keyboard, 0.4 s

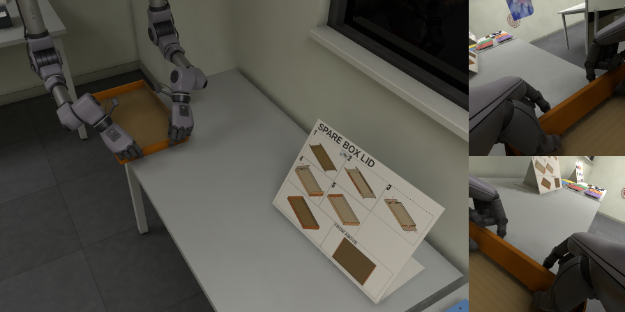R -338 1018 1182, 25 94 22, 69 -1 -73, 16, tips 16 24 125, 22 68 126, 5 43 72, -11 40 66, -27 38 59. L -222 1018 1253, -31 94 -12, -31 2 95, 15, tips 15 -25 125, 22 -67 126, 5 -43 73, -11 -40 66, -27 -38 59. Camera 1786, 0 66 75, 100 0 0

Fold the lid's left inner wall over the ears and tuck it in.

R> r1 k1 e1 x4 thumb 0 -1 0 index -1 -5 0 L> k1 q1 x15 thumb 1 -7 -2 index -1 8 -2
